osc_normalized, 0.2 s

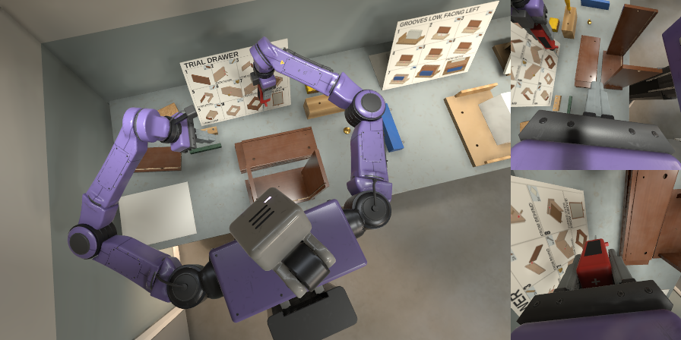R 600 -177 1069, -1 0 -100, -100 3 1, 46. L 432 70 1230, -12 -62 -78, -98 22 -2, 0. Base. Camera 109 46 2008, 23 -8 -97, -38 -93 -1

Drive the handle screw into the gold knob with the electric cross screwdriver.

[0.000, 0.000, 0.000, 0.000, 0.000, 0.000, 0.23, 0.000, 0.000, 0.000, 0.000, 0.000, 0.000, 0.99, 0.000, 0.000, 0.185]
